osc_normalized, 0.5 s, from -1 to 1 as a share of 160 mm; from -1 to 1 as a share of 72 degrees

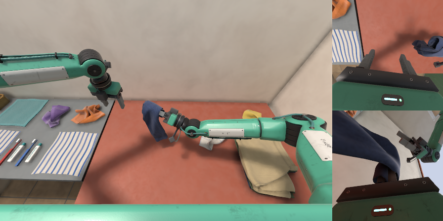R 563 61 1102, 41 89 19, -71 17 69, 4. L 551 232 1145, 10 -2 -99, -19 -98 0, 69. Base. Head 0 48. Camera 135 1 1571, 67 0 -75, 0 -100 0

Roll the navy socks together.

[0.054, 0.002, -0.171, -0.154, 0.064, 0.031, 1.00, 0.000, 0.000, 0.000, 0.000, 0.000, 0.000, -0.25, 0.000, 0.000, 0.000, 0.000, 0.000]
